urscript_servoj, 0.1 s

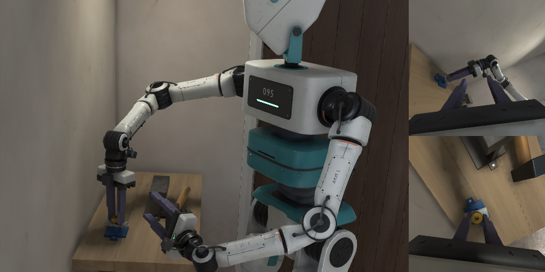R joints 72 44 -93 81 -100 73 -161, 508 -279 794, 0 1 -100, -34 94 1, 33. L joints 28 15 -46 60 -36 62 -38, 483 -73 909, 9 -98 20, -22 18 96, 60. Torso joints 395. Base. Camera 1114 1181 1533, -52 -81 -28, -85 53 4
servoj([1.2606, 0.7730, -1.6294, 1.4157, -1.7482, 1.2657, -2.8084]) # right
rq_move(190) # right
servoj([0.4942, 0.2599, -0.7942, 1.0436, -0.6196, 1.0746, -0.6575]) # left
rq_move(135) # left
set_torso([0.395])
set_base([0.000, 0.000, 0.0000])

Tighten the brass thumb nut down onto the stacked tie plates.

servoj([1.2444, 0.7686, -1.6041, 1.4138, -1.7669, 1.2838, -2.3754]) # right
rq_move(208) # right
servoj([0.4943, 0.2603, -0.7944, 1.0440, -0.6196, 1.0743, -0.6567]) # left
